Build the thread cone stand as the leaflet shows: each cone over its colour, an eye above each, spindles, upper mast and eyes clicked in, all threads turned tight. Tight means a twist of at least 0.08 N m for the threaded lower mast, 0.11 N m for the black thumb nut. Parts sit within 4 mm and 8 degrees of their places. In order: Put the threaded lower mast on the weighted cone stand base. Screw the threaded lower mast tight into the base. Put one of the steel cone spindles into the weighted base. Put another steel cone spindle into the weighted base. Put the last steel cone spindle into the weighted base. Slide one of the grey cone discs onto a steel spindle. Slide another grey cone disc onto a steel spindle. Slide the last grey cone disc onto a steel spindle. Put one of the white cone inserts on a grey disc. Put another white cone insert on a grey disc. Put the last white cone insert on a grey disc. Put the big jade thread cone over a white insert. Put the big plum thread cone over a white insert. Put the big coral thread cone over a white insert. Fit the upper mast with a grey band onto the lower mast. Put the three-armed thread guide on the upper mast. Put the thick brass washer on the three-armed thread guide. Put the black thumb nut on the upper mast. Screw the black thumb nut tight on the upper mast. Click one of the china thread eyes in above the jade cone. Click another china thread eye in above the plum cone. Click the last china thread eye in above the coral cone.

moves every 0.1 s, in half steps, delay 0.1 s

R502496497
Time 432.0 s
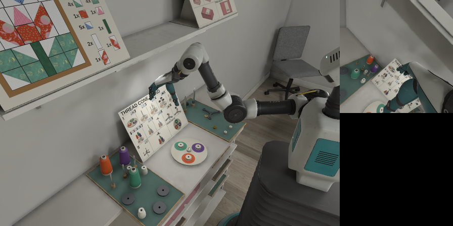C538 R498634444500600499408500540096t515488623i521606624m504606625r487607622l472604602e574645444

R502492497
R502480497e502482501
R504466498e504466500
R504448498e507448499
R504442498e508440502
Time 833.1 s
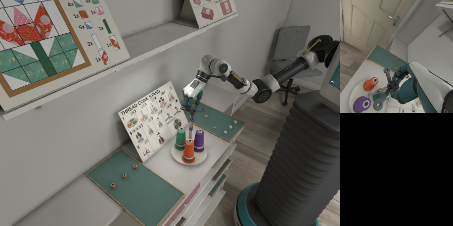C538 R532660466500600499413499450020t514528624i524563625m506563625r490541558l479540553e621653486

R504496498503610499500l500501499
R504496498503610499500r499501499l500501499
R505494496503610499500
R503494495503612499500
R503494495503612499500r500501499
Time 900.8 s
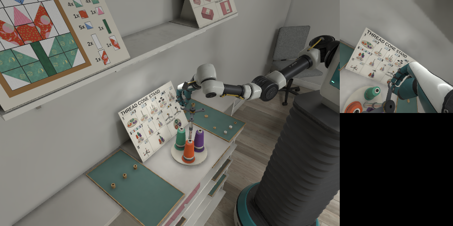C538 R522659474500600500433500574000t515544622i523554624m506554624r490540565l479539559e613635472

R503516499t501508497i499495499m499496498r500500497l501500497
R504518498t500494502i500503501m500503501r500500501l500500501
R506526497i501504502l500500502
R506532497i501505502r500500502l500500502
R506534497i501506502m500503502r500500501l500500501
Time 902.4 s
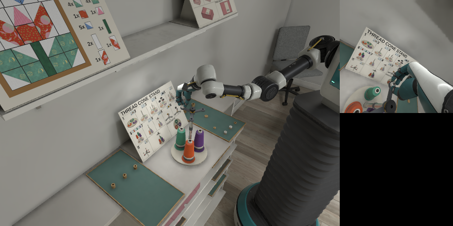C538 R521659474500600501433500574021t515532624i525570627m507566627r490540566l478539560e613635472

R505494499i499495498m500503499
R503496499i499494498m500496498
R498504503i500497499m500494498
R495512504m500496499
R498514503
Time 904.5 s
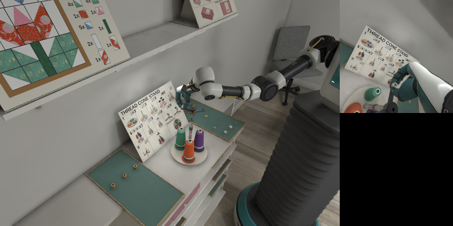C538 R521662474500600500433500574010t515534624i524557625m506561625r490540563l479539557e613636473

R503492499t500506499m500497499l501500498
Rr500500497l500500498
R503492499
Rr500501497l500501498
hold
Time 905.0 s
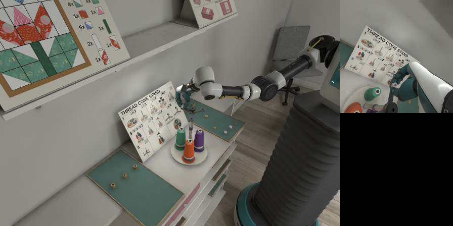C538 R521662475500600500433500574010t515533624i523557625m506561625r490540559l479540554e613636473

hold
Rt500503499i500499499m500498499
Rt500500499i500500501m500499500r500499501l500500501
Rt500498500i500502500m500502500
Rt500497500i500504500m500504500r500500501
hold
Rm500501500
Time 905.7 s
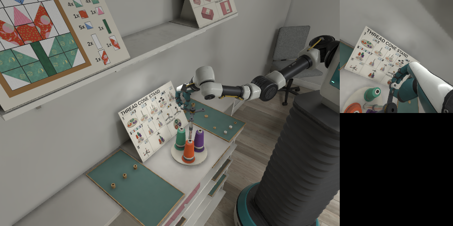C538 R521661475500600500433500574017t515530624i524560625m506564625r490540560l478540554e613636473

Ri500503500r500500502l500500502
Rr500500504
R504498500i500502500r500500504l500500503
R506502501r500501503
R508502502t500505500i500496500m500495500r500500503l501499503
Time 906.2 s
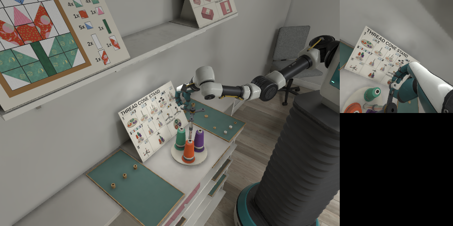C538 R521662475500600500433500574019t515530624i524563625m506564625r490540564l478540557e613636473

hold
Rt500505500i500496500m500495500
R502500501t500501500i500499500m500499500
Rt500505498i500498499m500498498r500500499
R503500499t501508498i499497499m500497498r500500497l500500497
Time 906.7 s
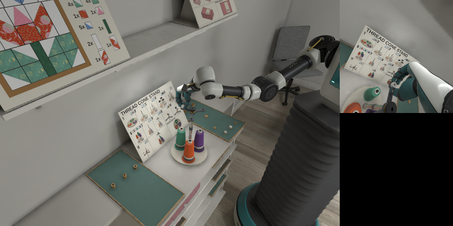C538 R521662475500600500433500574013t515532625i524560625m506560625r490540566l479539559e613636473

hold
Rm500497499r500500497
Rt500507498r500500497l501501498
Rl501501498
Ri500497499r500500497l500501498
hold
R503496499r499501498l500500498
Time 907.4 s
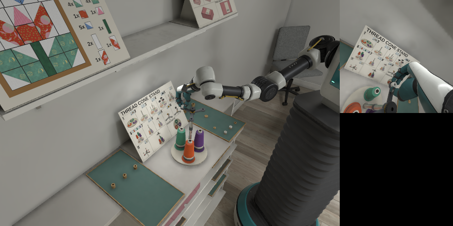C538 R521662475500600500433500574011t515533624i524559625m506560625r490540559l479541554e613636473

R503494499
R503492499
Rr500501499l500501499
hold
hold
R503492499
R503490499
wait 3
R503494499
R503498499t500506498i499498499m500498499
Rt500502500i500499500m500499500
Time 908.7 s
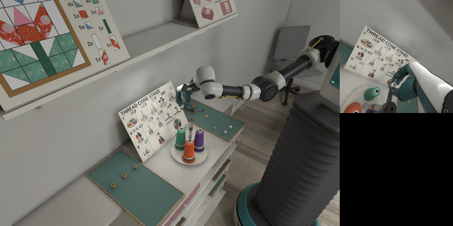C538 R521662475500600500433500574011t515533624i524559625m506560625r490542558l478541552e613636473

Rt500499500i500501500m500501500
Rt500497500i500504500m500504500
Rt500496500i500504500m500504500
hold
Ri500502500r500500501l500500501
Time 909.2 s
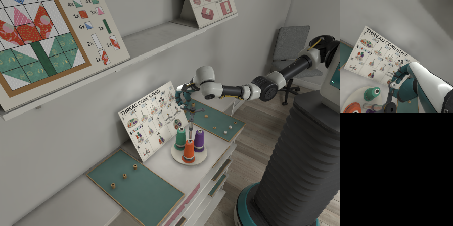C538 R521662475500600500433500574020t515528625i524563625m506564625r490542558l478541552e613636473

Rm500501500r500500502
Rr500497504l501497503
Rt500501500r500497504l500499503
R504490500t500497500i500504500m500504500r500498503
R509472500r500500502l500500502
R521452500r500500502
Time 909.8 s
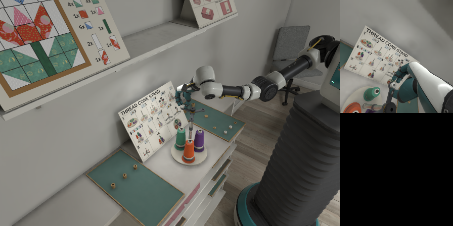C538 R521660475500600500433500574026t515526625i524567625m506567625r490539563l478540556e613636473

R552448502l500500502
R588462507r500501501l500500502
R613486511500498500500r500501501
R622504516500496500500r500501502l501499502
R616528527501494498500
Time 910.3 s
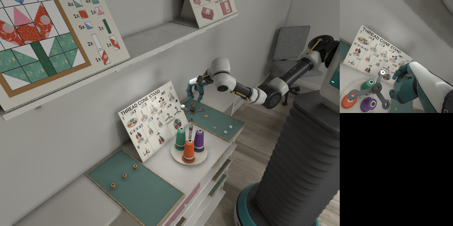C538 R541654478499600500432499573028t515525625i524568625m506568625r490540565l478539559e624650472

R606548535501494498500
R592568545501494498500
R582578549499494497500
R578582553501494498500
R576582552501494498500
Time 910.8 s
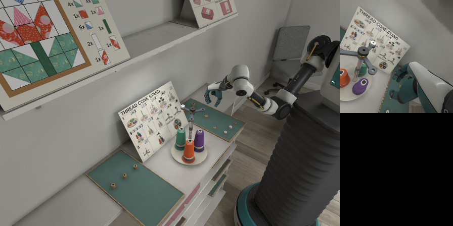C538 R563670489499600500428500570028t515525625i524568625m506568625r490540566l479539560e644670480

R574580551501494498500
R574582551501494498500
R573580553500494500500
R574582551500494500500
R573580553500494500500
